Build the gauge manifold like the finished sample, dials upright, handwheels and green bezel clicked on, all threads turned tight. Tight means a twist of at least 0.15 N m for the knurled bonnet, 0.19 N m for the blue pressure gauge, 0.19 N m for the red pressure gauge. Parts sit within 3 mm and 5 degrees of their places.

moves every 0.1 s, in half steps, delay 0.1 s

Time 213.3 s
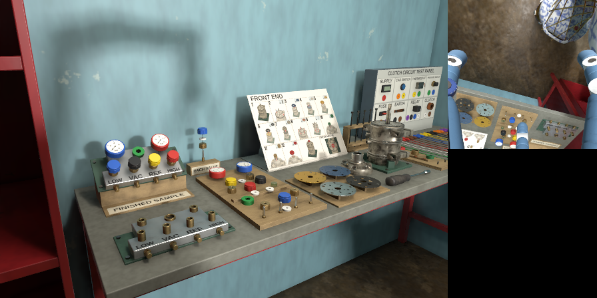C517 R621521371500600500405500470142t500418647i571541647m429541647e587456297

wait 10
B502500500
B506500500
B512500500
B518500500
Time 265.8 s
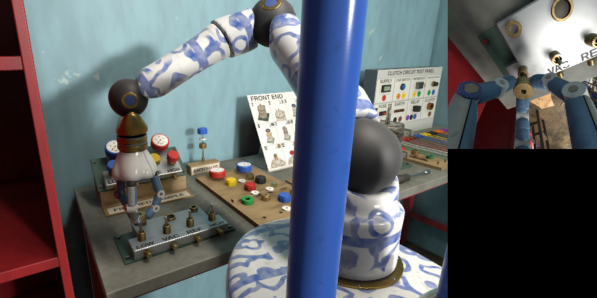C517 R456585408500600499590500456021t500483646i517510646m485509646e527488427

R500522500502478501500
R502512501500492500500
R500508500
R500506500
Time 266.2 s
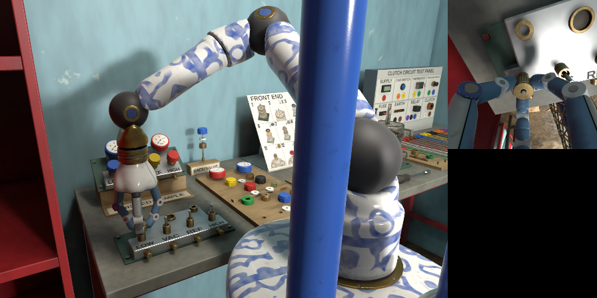C517 R456591408500600500596500471021t500483646i517510646m485509646e525491429

hold
hold
R500508500
R500516500
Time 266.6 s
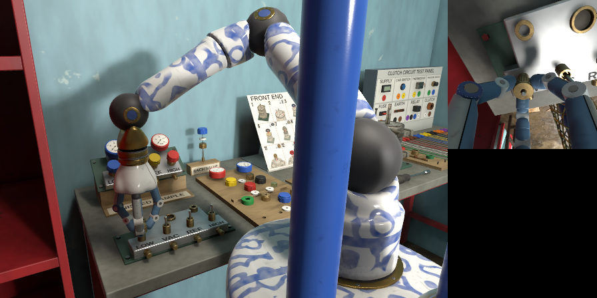C517 R456591408500600500596500471021t500483646i517510646m485509646e525492429

R500516500
R500516500500506500500
R500506500500538500500t500514494i481488489
R500500500500574500500m518490489
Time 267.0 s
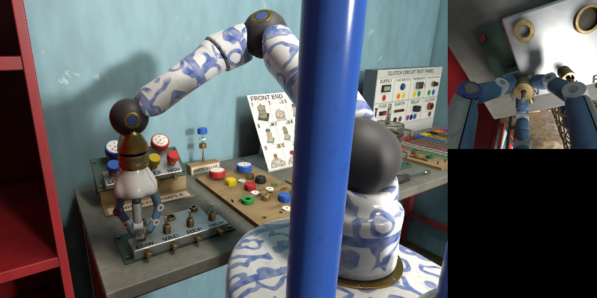C517 R456594408500600500595500470021t500483646i517511646m484509646e524493430

R499500502500598500500e492476477
R501500502500608500500
R502502501500610500500
R502500501500612500500
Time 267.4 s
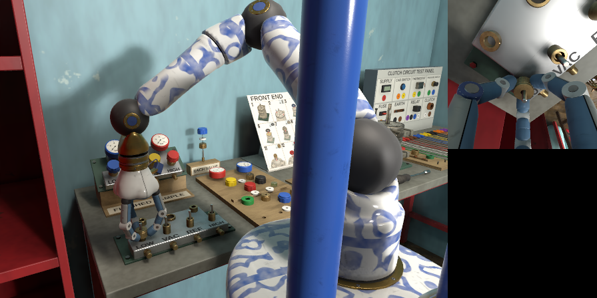C517 R456594408500600500556500417021t500483646i517510646m485510646e522488425

R502500501500614500500
R502500501500612500500
R502500501498612499500
R502500501498612499500e489482472
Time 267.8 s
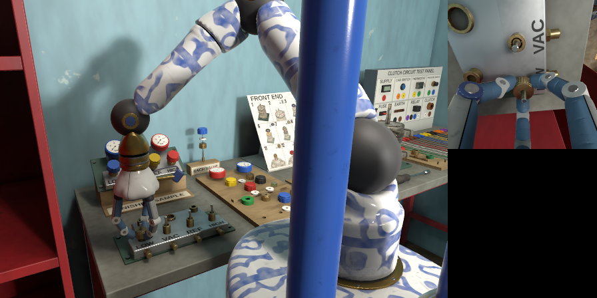C517 R456594408500600501475500403021t500483646i517509646m485510646e519481417

R502500499500612500500
R502500499500610500500i480490489
R502500499500612500500
R502500499500612500500
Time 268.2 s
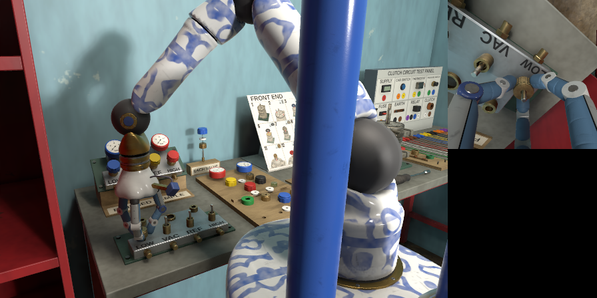C517 R456594408500600500411500454021t500483646i517510646m485510646e516477410

R501500498500612500500
R501500498500612500500
R501500498500610500500
R501500498500612500500e487492472
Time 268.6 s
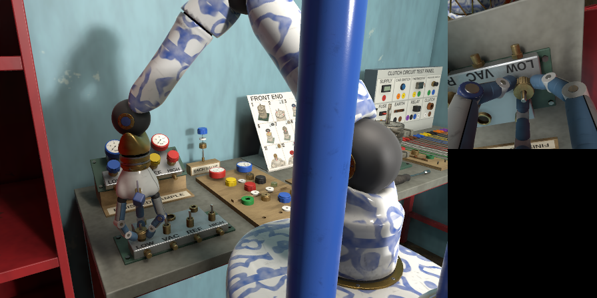C517 R456594408500600500406500535020t500483646i517510646m485510646e513474402

R500500500502612499500
R500500500502612499500
R500500500502610501500
R500500500502612501500
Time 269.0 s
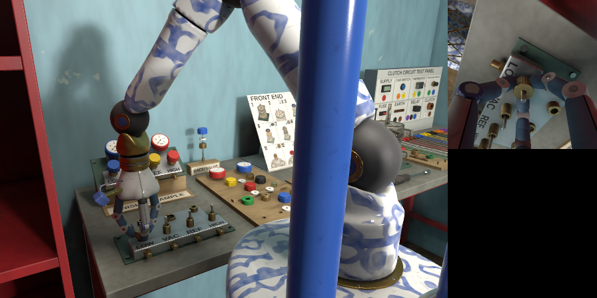C517 R456594407500600500464500593020t500483646i517510646m485510646e509472395

R499500502500610500500
R499500502500610500500
R499500502502610501500
R499500502502612499500e488500474
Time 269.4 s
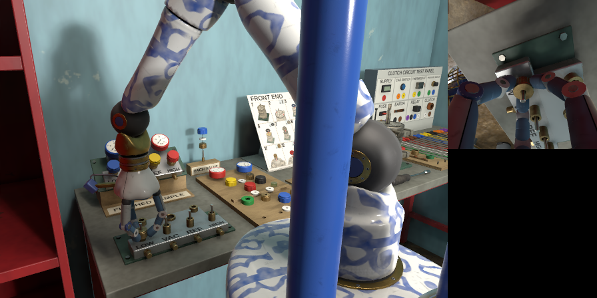C517 R456594407500600499545501589021t500483646i517510646m485509646e506471389

R499500502502612499500
R501500504502610501500
R501500504502602501500
R501500504500590500500
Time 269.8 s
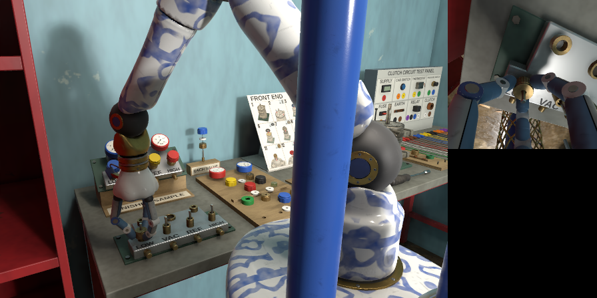C517 R456594407499600500597500526020t500483646i516510646m484509646e504471383

R501500502500554500500
R501498502501518498500
hold
hold
